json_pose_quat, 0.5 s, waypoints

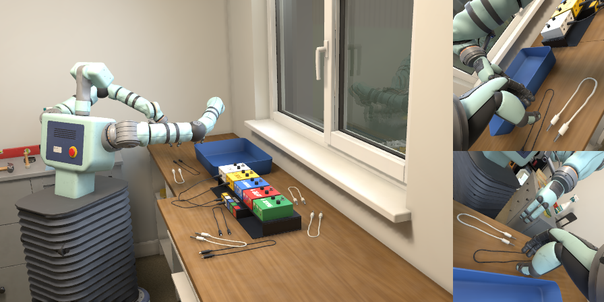R 592 -236 151, 0 0 -100, -38 93 0, 20, tips 13 23 105, 20 56 106, 5 56 105. L 498 -159 153, 0 0 -100, -55 83 0, 20, tips 13 -23 104, 20 -56 105, 6 -55 106. Base. Camera -1326 -1652 804, 80 52 -29, 53 -85 -5
{"right": {"position": [0.592, -0.236, 0.151], "rotation": [0.001, 0.192, -0.981, -0.002], "gripper": 0.020, "thumb": [0.013, 0.023, 0.105], "index": [0.020, 0.056, 0.106], "middle": [0.005, 0.056, 0.105]}, "left": {"position": [0.498, -0.159, 0.153], "rotation": [0.000, -0.289, 0.957, 0.001], "gripper": 0.020, "thumb": [0.013, -0.023, 0.104], "index": [0.020, -0.056, 0.105], "middle": [0.006, -0.055, 0.106]}, "base": [0.000, 0.000, 0.000]}

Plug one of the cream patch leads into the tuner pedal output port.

{"right": {"position": [0.593, -0.230, 0.151], "rotation": [0.000, 0.215, -0.977, -0.002], "thumb": [0.012, 0.023, 0.105], "index": [0.020, 0.055, 0.106], "middle": [0.005, 0.055, 0.105]}, "left": {"position": [0.488, -0.173, 0.152], "rotation": [-0.001, -0.393, 0.920, 0.000], "thumb": [0.013, -0.022, 0.104]}}
